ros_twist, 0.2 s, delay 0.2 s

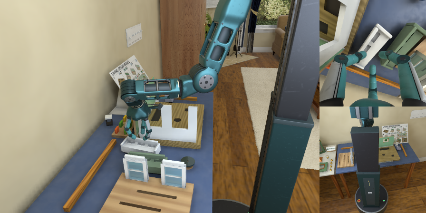R 419 115 108, 2 0 -100, -15 99 0, 37, tips 0 -27 153, 23 13 152, -24 14 153. Base. Camera 13 805 631, 37 -82 -44, -92 -39 -5

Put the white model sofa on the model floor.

twist: {linear: {x: 0.004, y: 0.001, z: -0.003}, angular: {x: 0.00, y: -0.01, z: -0.05}}
gripper: {position: 0.037}
thumb: {thumb_x: 0.000, thumb_y: 0.000, thumb_z: 0.000}
index: {index_x: 0.000, index_y: 0.000, index_z: 0.000}
middle: {middle_x: 0.000, middle_y: 0.000, middle_z: 0.000}
cmd_vel: {linear: {x: 0.000, y: 0.000}, angular: {z: 0.00}}
